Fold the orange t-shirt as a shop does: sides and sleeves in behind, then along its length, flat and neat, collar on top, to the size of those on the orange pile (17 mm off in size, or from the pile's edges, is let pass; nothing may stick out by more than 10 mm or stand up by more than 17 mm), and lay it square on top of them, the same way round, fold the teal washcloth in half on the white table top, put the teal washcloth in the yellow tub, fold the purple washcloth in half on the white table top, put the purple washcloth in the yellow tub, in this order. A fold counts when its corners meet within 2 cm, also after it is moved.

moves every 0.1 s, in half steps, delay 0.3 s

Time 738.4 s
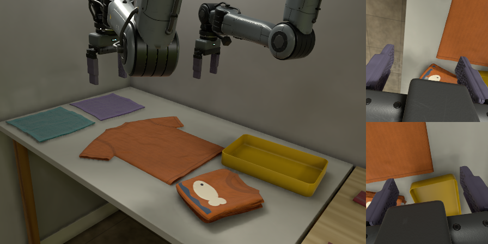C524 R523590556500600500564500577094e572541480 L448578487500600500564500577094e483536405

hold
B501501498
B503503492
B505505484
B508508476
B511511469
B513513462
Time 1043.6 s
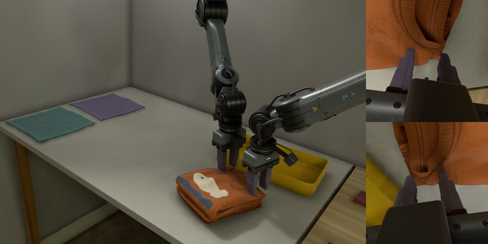C524 R540644482506600503415507447035e524533551 L558644453506600503585493553037e617535412

R500508500 L502508501500500500497
L502506501
hold
hold
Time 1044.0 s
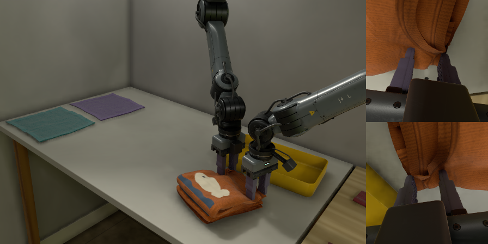C524 R541647482506600503415507447035e524534549 L558647453506600503585493553037e615535413

hold
hold
hold
L500500500500500500503
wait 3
L500502500500500500497
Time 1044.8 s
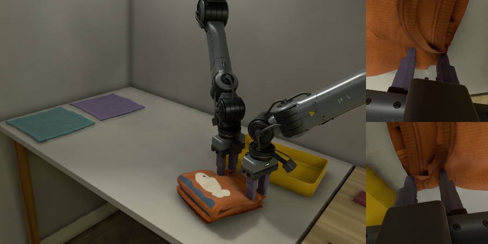C524 R540647482506600503415507447035e524534548 L558647453506600503585493553034e614535413

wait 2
R502502501498500504500 L500502500498500504509
R500504500495500509500 L500502500495500509500
R500506500493500514500 L502504501491500513500
R499506502490500515500 L501504498490500515500
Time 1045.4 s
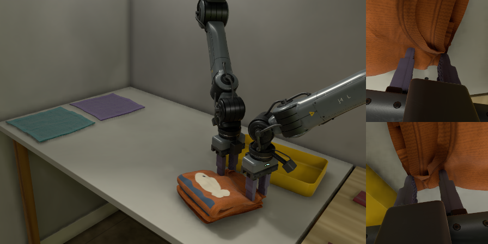C524 R540647482506600503415507447035e524534548 L558648453505600503585494553034e614535413

R501504503490500515500 L501504498490500515500
R500504500492500516500 L500504500490500515500
R500504500490500515500 L500506500491500513500
R500504500491500513500 L500506500491500513500
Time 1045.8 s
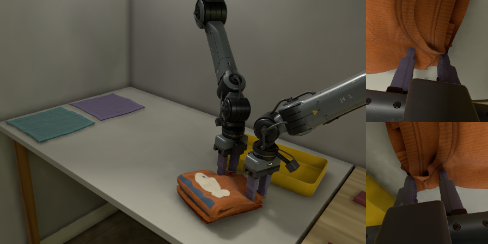C524 R540648482497600498415496447035e522534549 L558648453496600498585504553036e614535411

R499504502495500511500 L500502500492500512500
L500500500
hold
hold
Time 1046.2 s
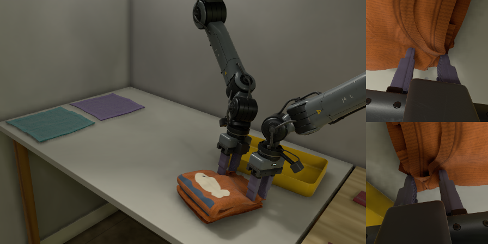C524 R540649482486599491416483448035e521534548 L558649453485599491584517552036e613535410

R500502500500500500496 L500502500500500500495
R496502498 L499502497
R493502496499500502490 L496502495499500502490
R493502496498500504500 L493500496
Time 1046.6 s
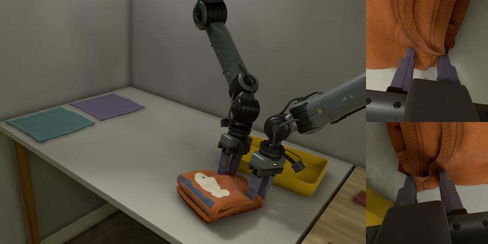C524 R540649482483598490417480448035e522534547 L558649453483598489583520552036e613535411

R495500497498500504490 L495500497498500504490
R493500496498500504494 L493500496497500505500
R493502496498500504490 L494500495498500504497
R495502497498500504500 L495500497498500504500
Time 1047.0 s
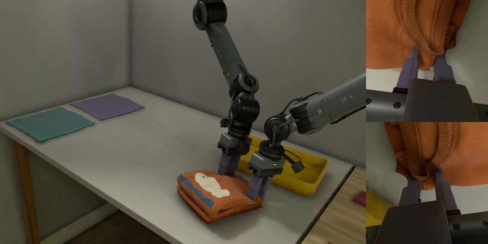C524 R539649482482598488417478448025e521534547 L557649453482598489583521552020e613535410

R497500496498500504500 L496500495496500503500
L498502499
R500502500 L498502499499500502500
hold
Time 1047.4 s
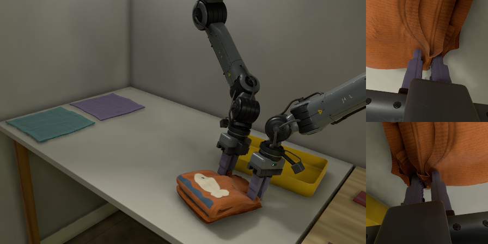C524 R538649481479597487418475449016e521535546 L556649452479597487582525551017e612535410

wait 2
R498500499500500500497 L498500499500500500495
R496498498500500500493 L496498498500500500492
R495496497 L493496496
R495496497500500500496 L494496495500500500493
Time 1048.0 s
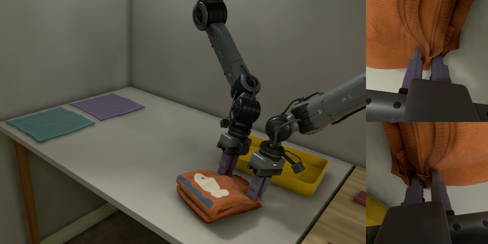C524 R538649481478597486418474449016e521535546 L556649452478597486582526551017e612535411

R495496497 L497496496500500500497
L498496499
R498498499 L497498501500500500503
hold
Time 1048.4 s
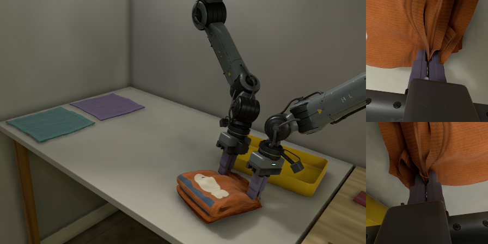C524 R537648480478597486418474449006e520534547 L555648451478597487582526551004e612535410

hold
L500500500500500500495
hold
L498500499
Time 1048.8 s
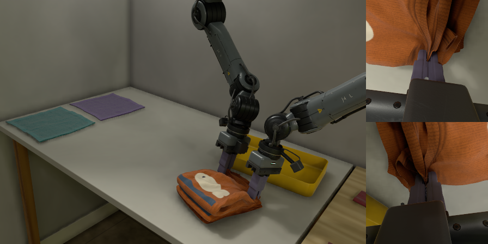C524 R537647480478597486418474449006e520534547 L555647451478597487582526551005e612535410

R498500499
hold
L500500500
hold
hold
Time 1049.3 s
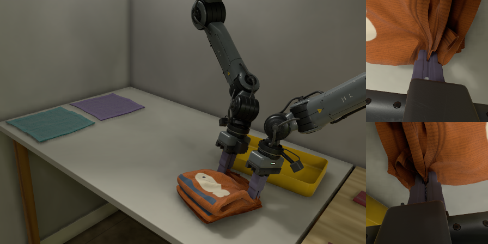C524 R537647480478597486418474449006e520534547 L555647451478597487582526551003e612535409

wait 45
R500498500499500502500 L500498500499500502500
R500494500498500504500 L500494500498500504500
R502490501497500505500 L502490501495500504500
R500490500496500507500 L502490501495500506500
R500494500497500505490 L502494501497500505500
hold
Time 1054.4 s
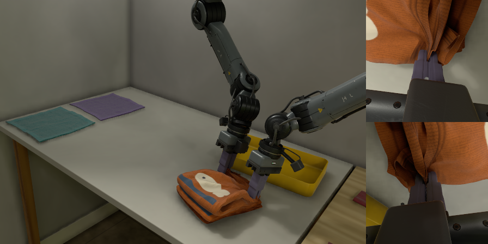C524 R537646480477596485418472449006e520534547 L555646451476596486582528551003e612535409

R500500500
hold
L500500500
hold
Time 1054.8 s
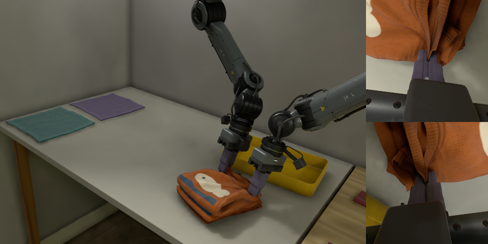C524 R537645480474595484419469450006e520534547 L555645451474595484581531550003e612535409

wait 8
R500502500
R500504500500500500510
R502506501501500498505
R504506502502500496509
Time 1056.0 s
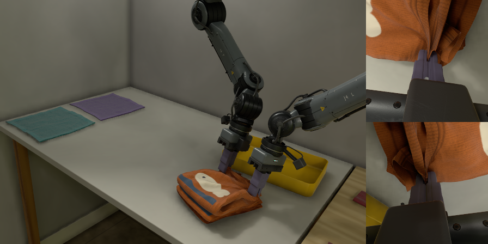C524 R537645480474595484419469450005e520534547 L555645451474595484581531550003e612535409

R504504502502500496500
R504502502502500496500
R504502502
Re495500497
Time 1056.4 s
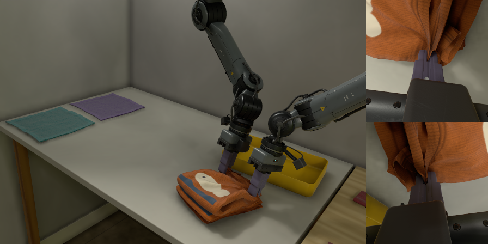C524 R538646480475596485419471449005e521534547 L555645451474595484581531550003e612535409

hold
hold
hold
hold
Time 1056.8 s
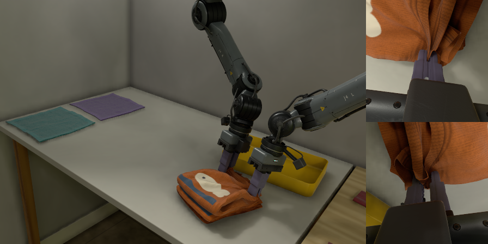C524 R538646481477596485418472449014e520534547 L555645451474595484581531550003e612535409

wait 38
R500498500
R500496500500500500497
R498496499
R496496498500500500492
R496496498
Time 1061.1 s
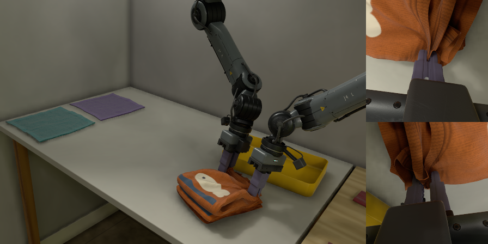C524 R538646481477596485418472449014e520534547 L555645451474595484581531550003e612535409

R496498498
R496498498499500502500
R496498498498500504500
R498500499498500504490
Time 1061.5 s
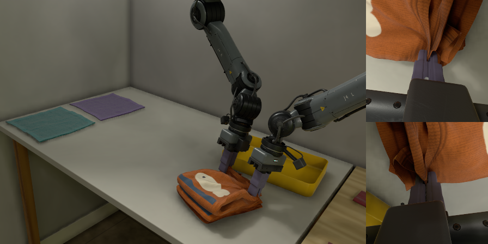C524 R538645480477596485418472449005e519534547 L555645451474595484581531550003e612535409

R500500500498500504500
R500500500
hold
hold
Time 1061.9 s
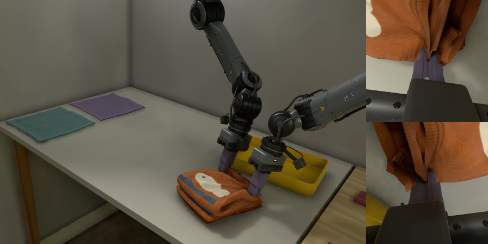C524 R537645480475596484419470449004e519534547 L555645451474595484581531550003e612535409

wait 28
R500500500500500500510
R502502501501500498504
R504504502502500496511
R505504503
R506504505502500496515
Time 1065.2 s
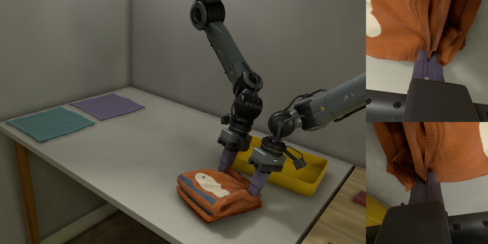C524 R537645480474595484419470450004e519534546 L555645451474595484581531550003e612535409

R509504505503500495500
R506504505505500494524
R507502504505500494500
R507502504503500495500
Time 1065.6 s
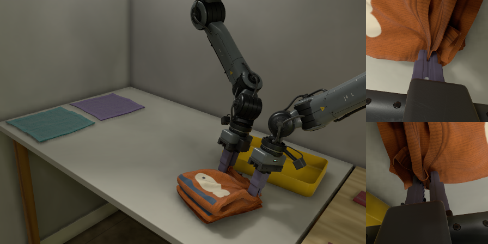C524 R539646481477596485418473449014e520534547 L555645451474595484581531550003e612535409

R507502504
hold
hold
R500500500
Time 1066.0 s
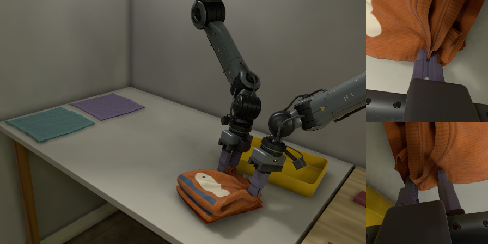C524 R540647482481597488417477448032e520534548 L555645451474595484581531550003e612535409

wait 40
R498500499500500500495
R495498497500500500490
R493498496
R493500496500500500490
R496500495499500502500
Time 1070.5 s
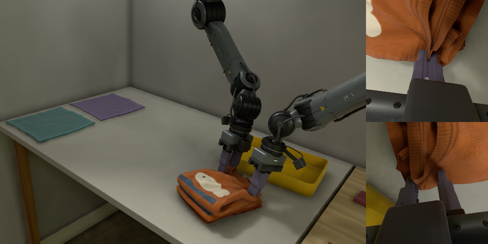C524 R540647482481597488417477448032e520534548 L555645451474595484581531550003e612535409

R496498495498500504490
R495498497498500504490
R493500496498500504490
R495498497498500504500
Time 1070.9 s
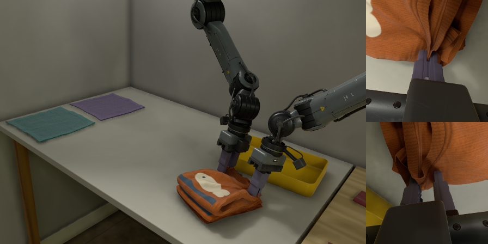C524 R539646481480597488418477448022e520534547 L555645451474595484581531550003e612535409

R497498496497500505500
R496498498497500505494
R498498499496500503494
R497496501496502503500
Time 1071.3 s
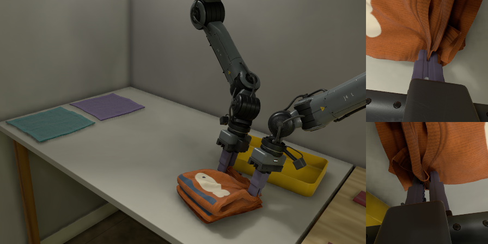C524 R538646480477596486418474449012e519534547 L555645451474595484581531550003e612535409

R499496502498500504500
hold
R501500498499500502490
hold
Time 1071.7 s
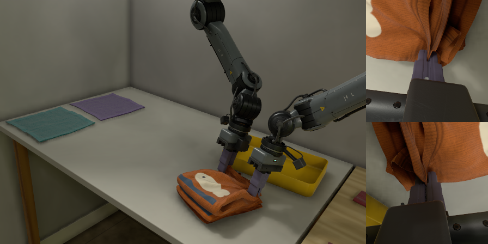C524 R537645480474595484419470450006e519534547 L555645451474595484581531550003e612535409

R500500500
hold
hold
hold
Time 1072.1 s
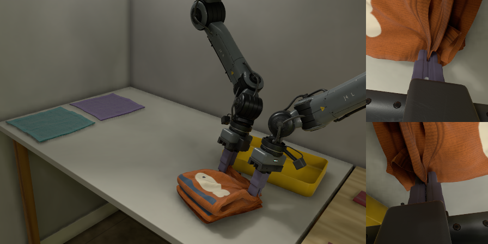C524 R537645480474595484419469450006e520534546 L555645451474595484581531550003e612535409

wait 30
R504502502501500498510
R505502503502500496514
R506502505503500495500
R508500506505500494525
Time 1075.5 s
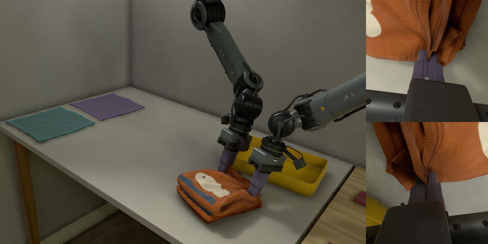C524 R537645480474595484419469450005e520534546 L555645451474595484581531550003e612535409

R510500507506500492500
R511500505505500491510
R512498504505500491500
R514496503505500491504
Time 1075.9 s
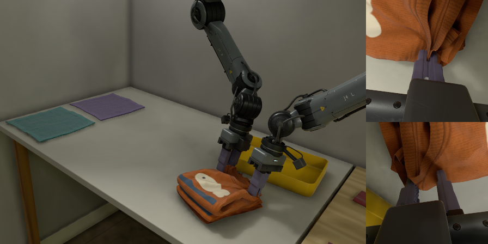C524 R539645481479597487418475449030e520534548 L555645451474595484581531550003e612535409

R513496500505500494500
R510496498505500494500
R509496496504500493500
R505498498503500495500
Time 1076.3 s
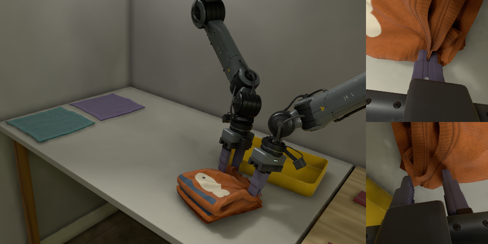C524 R542645482484598490417481448044e520534549 L555645451474595484581531550003e612535409

R505500498
hold
R501500498
hold
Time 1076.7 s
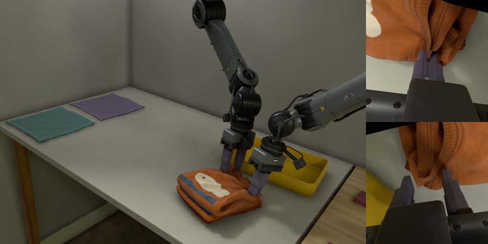C524 R543644481488599493416486448044e521534549 L555645451474595484581531550003e612535409

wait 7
R500500500500500500494
R498500499498500504500
R496500498496500507486
R495500497496500507500
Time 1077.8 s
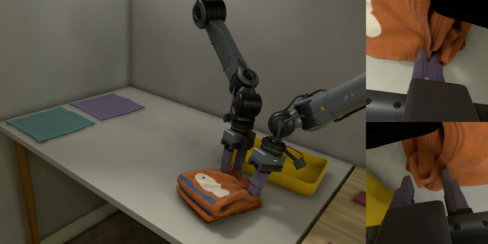C524 R543644481488599493416486448044e521534549 L555645451474595484581531550003e612535409

R493500496494500508489
R496500495493500510500
R497500496495500511490
R497498496495500511490
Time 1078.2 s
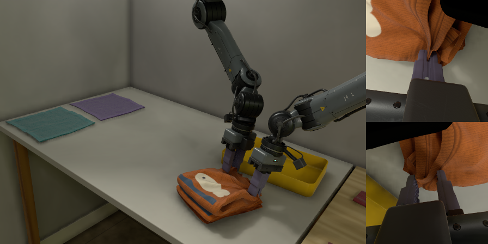C524 R542644481484598490417481448023e521534548 L555645451474595484581531550003e612535409

R496498500495500509496
R496498500495500506500
R496500498494500508494
R496500498496500507500
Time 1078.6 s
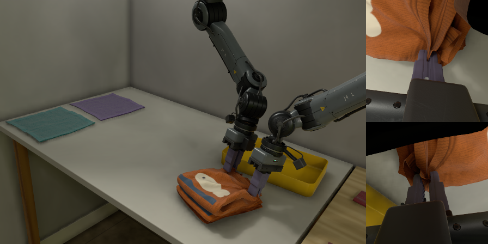C524 R542644480476596485418472449012e521534546 L555645451474595484581531550003e612535409

R501498498498500504500
R500500500499500502500
R500500500
hold
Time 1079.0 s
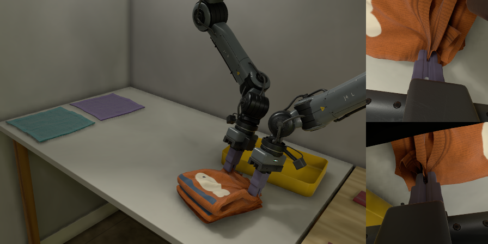C524 R541644480472594482420466450004e522535545 L555645451474595484581531550003e612535409

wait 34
R500500500499500502500 L500500500499500502500
R501500503497500505500 L502500501497500505500
R504502505495500509500 L504500502493500510500
R508502506493500510500 L504498505491500513500
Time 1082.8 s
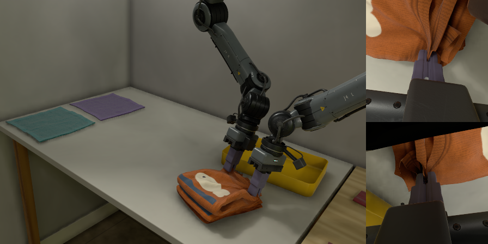C524 R541644480471594482420466450004e522535545 L555645451474595484581531550003e612535409

R508500506492500512500e514504485 L505498503491500513500
R506500505493500514500 L504498502490500515500
R505500503493500514500 L504498502490500515500
R508500506492500512500 L505498503491500513500
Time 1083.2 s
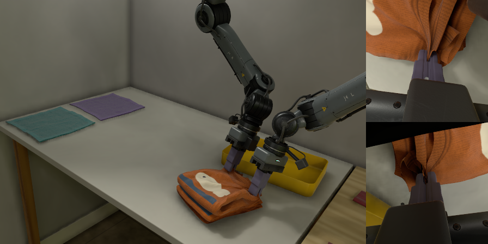C524 R542644480465591478423459452004e525536542 L556645452466592479578540548003e612536413

R506500505494500508500 L504498502495500511500
R501498503497500505500 L502498501496500507500
R500498500
L499500502499500502500
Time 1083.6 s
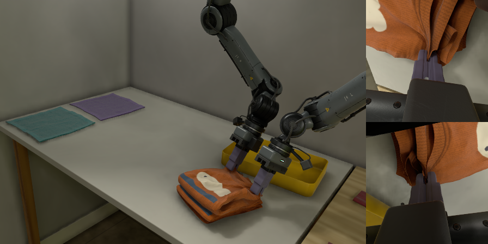C524 R543644481457586473427449454004e529536540 L557645452458587474574550545003e611536417

hold
hold
hold
hold
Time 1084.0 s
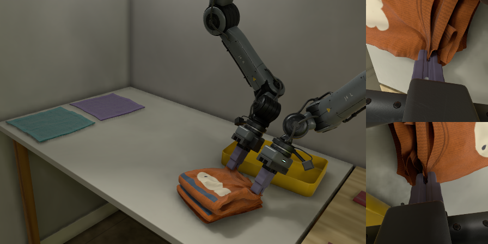C524 R543644482455585472428447455004e531536539 L557644452455585472572553545003e611536419

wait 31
R502502501500500500507 L502500501500500500510
R504500502500500500519 L505500503500500500521
R507498504501500498500 L509498505501500498500
R510498507502500496530 L512498506502500496531
R512498508503500495500 L514498507503500495500e501500489
